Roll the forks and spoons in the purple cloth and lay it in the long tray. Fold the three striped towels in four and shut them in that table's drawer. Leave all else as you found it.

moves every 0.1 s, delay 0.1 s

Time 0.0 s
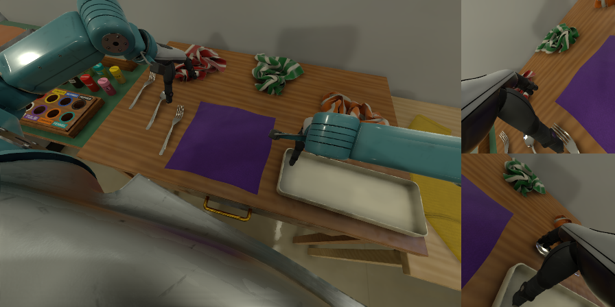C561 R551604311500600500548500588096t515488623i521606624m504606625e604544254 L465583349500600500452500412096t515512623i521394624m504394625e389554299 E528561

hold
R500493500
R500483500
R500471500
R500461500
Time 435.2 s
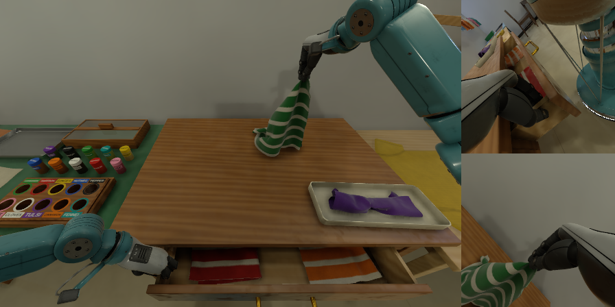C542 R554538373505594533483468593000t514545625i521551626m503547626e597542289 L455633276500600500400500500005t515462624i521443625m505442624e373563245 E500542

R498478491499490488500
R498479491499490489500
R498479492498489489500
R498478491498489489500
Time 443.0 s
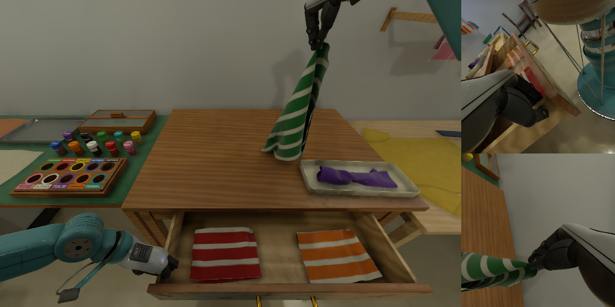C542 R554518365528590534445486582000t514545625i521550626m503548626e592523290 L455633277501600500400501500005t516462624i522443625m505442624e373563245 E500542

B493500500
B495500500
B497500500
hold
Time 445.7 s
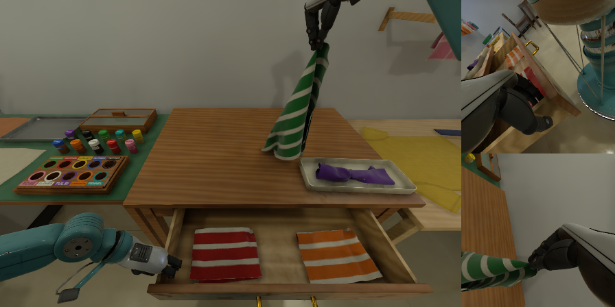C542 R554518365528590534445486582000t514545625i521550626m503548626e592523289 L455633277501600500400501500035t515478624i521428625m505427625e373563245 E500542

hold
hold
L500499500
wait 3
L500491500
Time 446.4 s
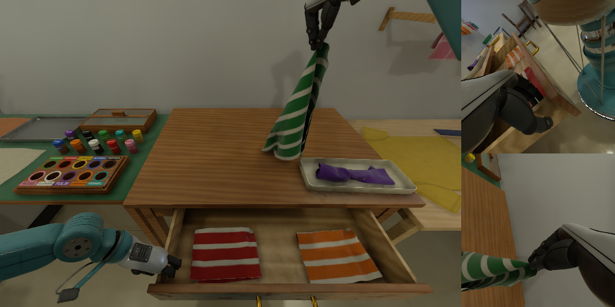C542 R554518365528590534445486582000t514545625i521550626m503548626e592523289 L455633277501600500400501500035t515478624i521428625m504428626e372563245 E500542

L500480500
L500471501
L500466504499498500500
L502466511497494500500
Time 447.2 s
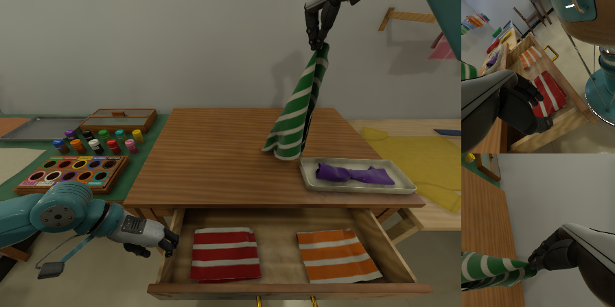C542 R554518365528590534445486582000t514545625i521550626m503548626e592523289 L457612284502600495401501488035t515478624i521428625m504428626e372557248 E500542

L510480540494487499500
L510483537494487498500
L510486535494486497500e512500521
L509488534494486496500
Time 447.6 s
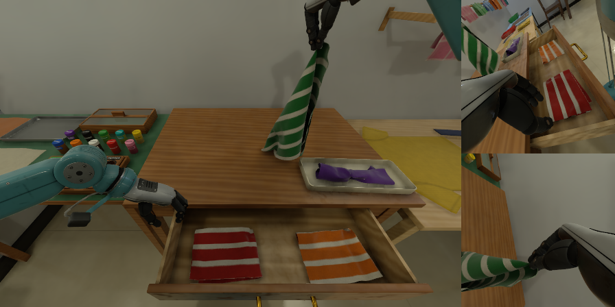C542 R554518365528590534445486582000t514545625i521550626m503548626e592523289 L462603300505599486405501469035t515478624i521428625m504428626e378560259 E500542

L509488533494486496500
L509488533494486496500
L509489534494486496500
L509491534494485496500
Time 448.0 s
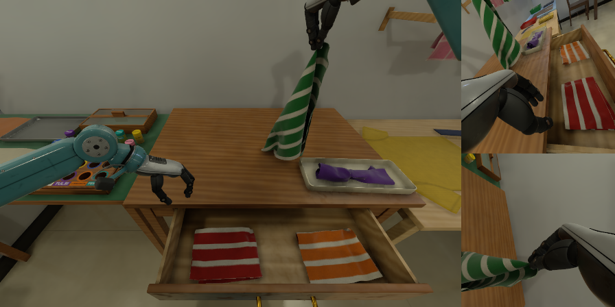C542 R554518365528590534445486582000t514545625i521550626m503548626e592523289 L466598314514597478413502450035t515478624i521428625m504428626e383560267 E500542

L509493534494485496500
L510494534495486496500
L510496533495486496500
L508498526496489497500
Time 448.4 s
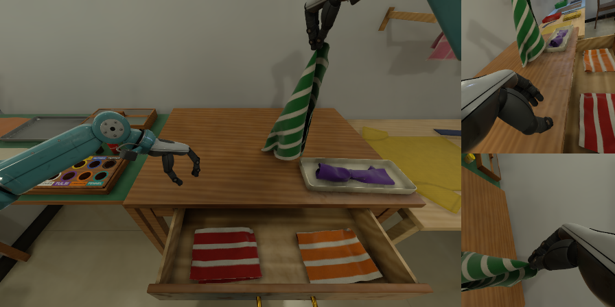C542 R554518365528590534445486582000t514545625i521550626m503548626e592523289 L470594328525593473426501433035t515478624i521428625m504428626e390560275 E500542

L505499517497492498500
L502500509
L501500503500499499500
L500500500
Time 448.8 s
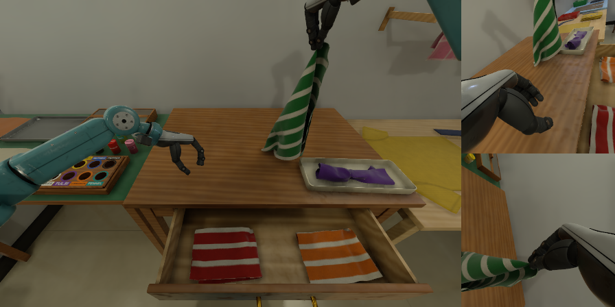C542 R554518365528590534445486582000t514545625i521550626m503548626e592523289 L473594336531591472434499425035t515478624i521428625m504428626e395561279 E500542

hold
hold
hold
R495501500
R490502500
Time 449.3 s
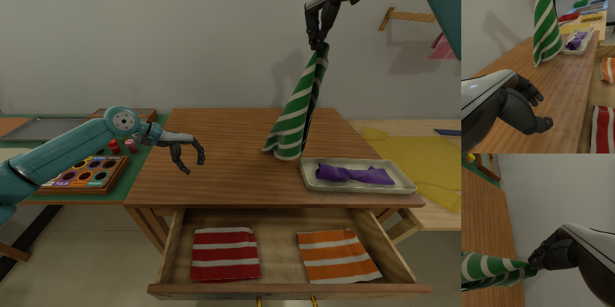C542 R553518365528590534445486582000t514545625i521550626m503548626e592523289 L473594336532591472434500425035t515478624i521428625m504428626e395561278 E500542

R483504500
R479504500
R477504500
R477503500
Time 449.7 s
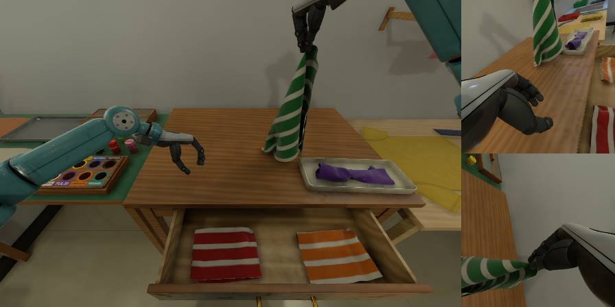C542 R546519365528590534445486582000t514545625i521550626m503548626e589523291 L473594336532591472434500425035t515478624i521428625m504428626e395561278 E500542

R477503500
R477502500
R477500499
R476499499
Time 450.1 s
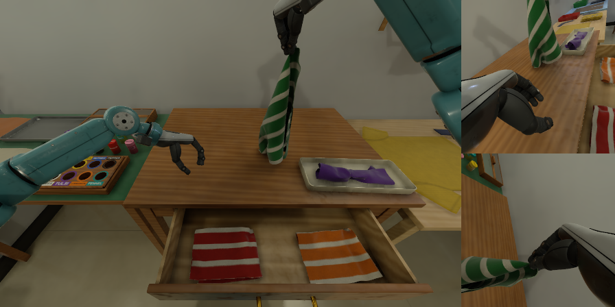C542 R536520365528590534445486582000t514545625i521550626m503548626e583523293 L473594336532591472434500425035t515478624i521428625m504428626e395561278 E500542

R476499498500500500500
R476500498500501500500
R477499498
R476499497500501500500
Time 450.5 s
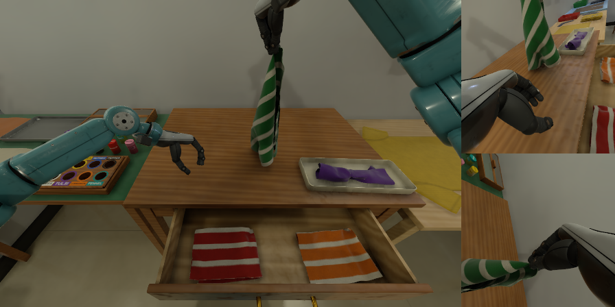C542 R526520364528590534446486583000t514545625i521550626m503548626e575521294 L473594336532591472434500425035t515478624i521428625m504428626e395561278 E500542

R477498496500501500500
R478498496500501500500
R479496497500501500500
R479494496500501500500
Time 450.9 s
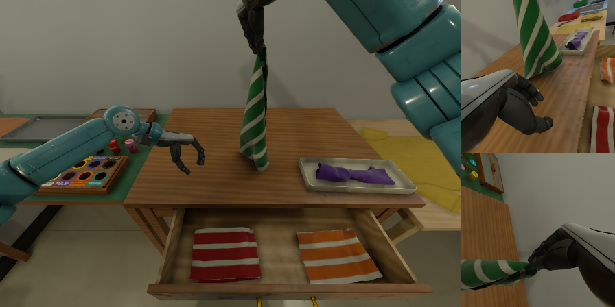C542 R517519363529590533447486584000t514545625i521550626m503548626e568519295 L473594336532591472434500425035t515478624i521428625m504428626e395561278 E500542

R480490495501501500500
R482487495501501500500
R486489496
R491492497500501500500
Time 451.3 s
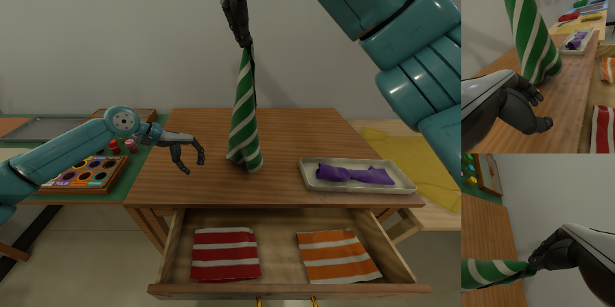C542 R509515361529590533448486584000t514545625i521550626m503548626e560515294 L473594336532591472434500425035t515478624i521428625m504428626e395561278 E500542

R496496499
hold
hold
hold
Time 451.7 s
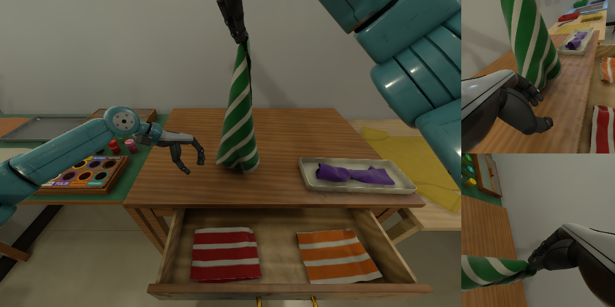C542 R507514361530590533449486585000t514545625i521550626m503548626e556513293 L473594336532591472434500425035t515478624i521428625m504428626e395561278 E500542

hold
hold
hold
hold
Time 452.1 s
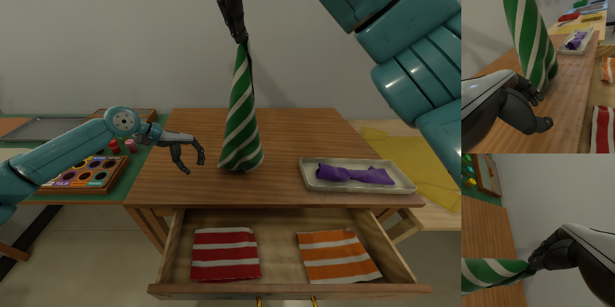C542 R507514361530590533449486585000t514545625i521550626m503548626e557513293 L473594336532591472434500425035t515478624i521428625m504428626e395561278 E500542

hold
hold
hold
hold
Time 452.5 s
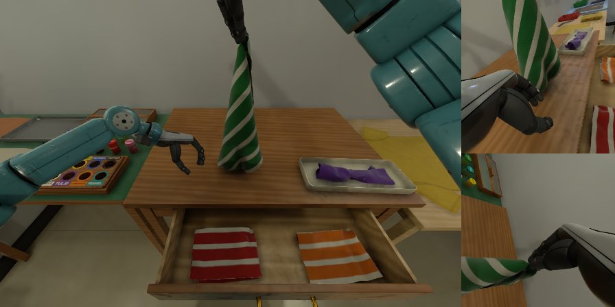C542 R507514361530590533449486585000t514545625i521550626m503548626e557513293 L473594336532591472434500425035t515478624i521428625m504428626e395561278 E500542

hold
hold
hold
hold
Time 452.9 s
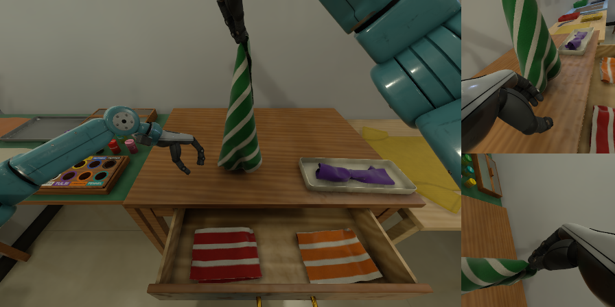C542 R507514361530590533449486585000t514545625i521550626m503548626e557513293 L473594336532591472434500425035t515478624i521428625m504428626e395561278 E500542

hold
hold
hold
hold
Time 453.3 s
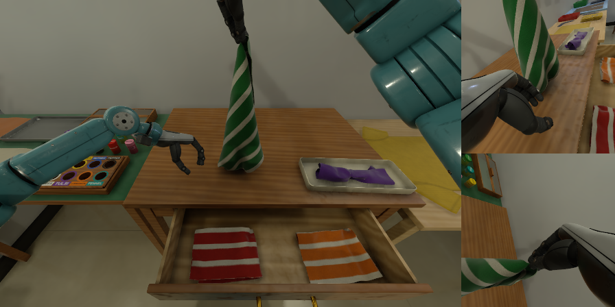C542 R507514361530590533449486585000t514545625i521550626m503548626e557513293 L473594336532591472434500425035t515478624i521428625m504428626e395561278 E500542

hold
hold
hold
hold
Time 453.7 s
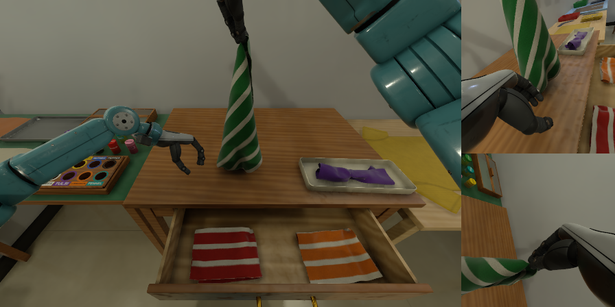C542 R507514361530590533449486585000t514545625i521550626m503548626e557513293 L473594336532591472434500425035t515478624i521428625m504428626e395561278 E500542

hold
hold
R500495499500501500500
R501490499500502501500
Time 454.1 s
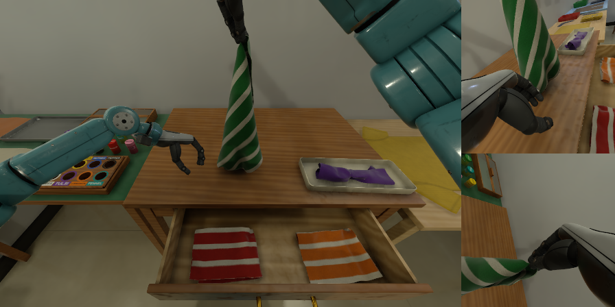C542 R507514361530590533449486585000t514545625i521550626m503548626e557513293 L473594336532591472434500425035t515478624i521428625m504428626e395561278 E500542

R501485498500503502500
R501482498500505502500e495484491
R501481499501505502500e494482491
R502482499501505503500e496483491
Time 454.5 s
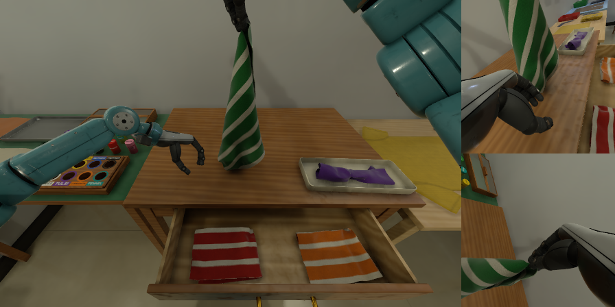C542 R508507360529590531454485588000t514545625i521550626m503548626e554508291 L473594336532591472434500425035t515478624i521428625m504428626e395561278 E500542

R502487499500505503500e496486492
R502491499501506503500e498489494
R501494498502508503500e500492495
R502496498502510503500e500492495
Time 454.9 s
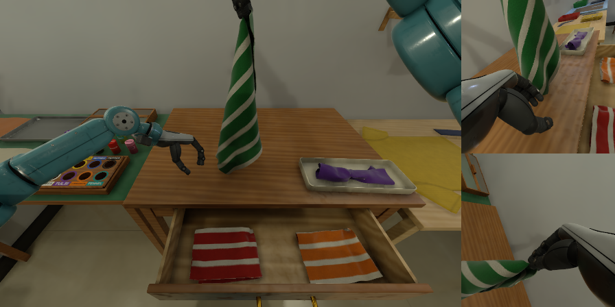C542 R508502359528591530463482591000t514545625i521550626m503548626e553502288 L473594336532591472434500425035t515478624i521428625m504428626e395561278 E500542

R502498499502510504500e500493496
R502499499503510504500
R502499499503511504500e500495496
R502498499503511504500
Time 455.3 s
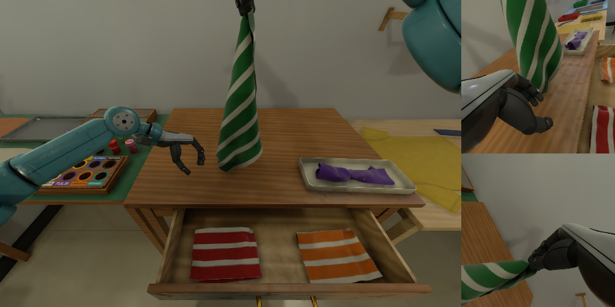C542 R509501359527592529477477595000t514545625i521550626m503548626e553500286 L473594336532591472434500425035t515478624i521428625m504428626e395561278 E500542

R502498498502510504500e498491494
R502500499502510504500
R502499499503511504500e497491493
R502499499503511504500
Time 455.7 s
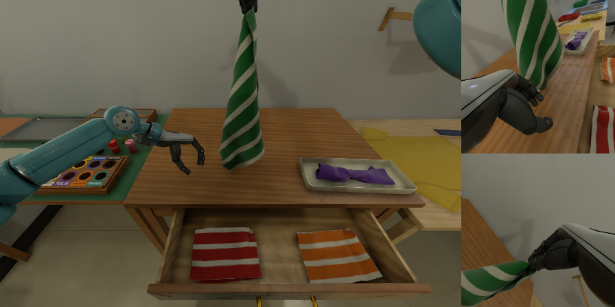C542 R510501358526592528494473596000t514546625i521551626m502548626e552497284 L473594336532591472434500425035t515478624i521428625m504428626e395561278 E500542

R502498499503511504500
R502499499502510504500
R503500499502510504500
R502500498503511504500t505530485e494497497
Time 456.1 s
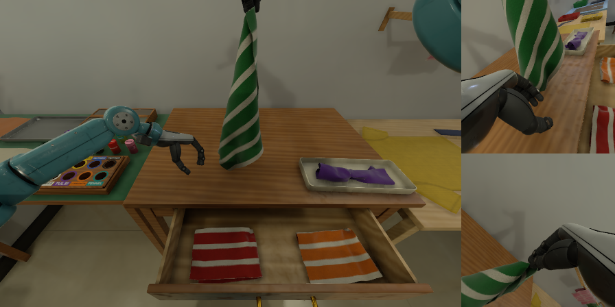C542 R511500358525593528510469595000t513547624i522551626m502548626e550495282 L473594336532591472434500425035t515478624i521428625m504428626e395561278 E500542

R502499498503511504500
R502499499503511504500
R503500499503511504500
R503502499503510503500
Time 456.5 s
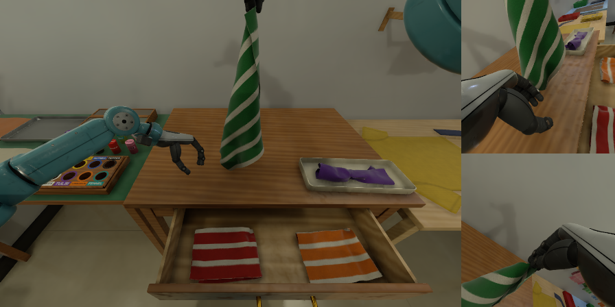C542 R512500357524593528528466590000t513547624i522550626m502549626e547495281 L473594336532591472434500425035t515478624i521428625m504428626e395561278 E500542

R503506498503510503500
R503511498504510503500
R502511499503508502500
R502508500502505501500
